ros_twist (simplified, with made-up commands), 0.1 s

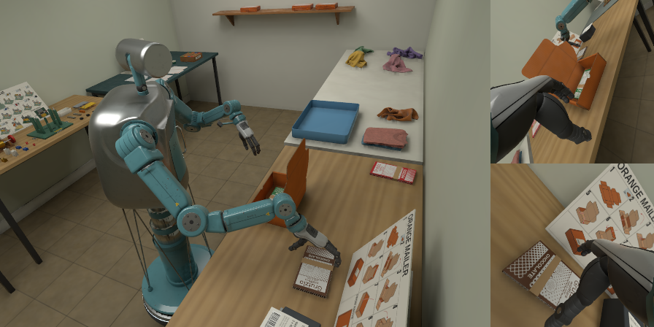R 588 -455 835, -6 -3 -100, 87 -49 -4, 96, tips 15 -30 112, 21 123 113, 4 124 114. L 446 138 917, 19 -10 -98, -41 90 -17, 74, tips 15 -2 125, 21 -91 125, 4 -91 125. Base. Camera 381 -1136 1686, 2 83 -55, 99 -9 -9

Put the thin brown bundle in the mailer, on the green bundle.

right_twist: {linear: {x: 0.007, y: 0.024, z: -0.220}, angular: {x: 0.00, y: 0.00, z: 0.00}}
right_gripper: {position: 0.096}
right_thumb: {thumb_x: 0.000, thumb_y: 0.000, thumb_z: 0.000}
right_index: {index_x: 0.000, index_y: 0.000, index_z: 0.000}
right_middle: {middle_x: 0.000, middle_y: 0.000, middle_z: 0.000}
left_twist: {linear: {x: 0.000, y: 0.000, z: 0.000}, angular: {x: 0.00, y: 0.00, z: 0.00}}
left_gripper: {position: 0.074}
left_thumb: {thumb_x: 0.000, thumb_y: 0.000, thumb_z: 0.000}
left_index: {index_x: 0.000, index_y: 0.000, index_z: 0.000}
left_middle: {middle_x: 0.000, middle_y: 0.000, middle_z: 0.000}
cmd_vel: {linear: {x: 0.000, y: 0.000}, angular: {z: 0.00}}
